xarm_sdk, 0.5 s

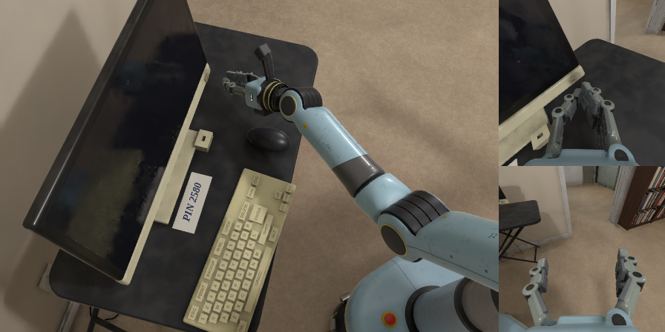R 458 -418 159, 86 35 -38, 38 -92 2, 104. L 735 310 85, 83 25 -49, 10 -95 -31, 0. Camera 198 608 922, 35 -25 -90, -52 -86 3
right.set_servo_cartesian([457.7, -417.6, 159.1, 177.3, -67.6, 25.1])
right.set_gripper_position(850)
left.set_servo_cartesian([734.5, 310.0, 85.2, -148.0, -54.7, -20.8])
left.set_gripper_position(0)

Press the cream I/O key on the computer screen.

right.set_servo_cartesian([457.3, -417.5, 159.4, 177.3, -67.6, 25.1])
left.set_servo_cartesian([750.6, 318.4, 78.5, -148.7, -54.4, -20.4])
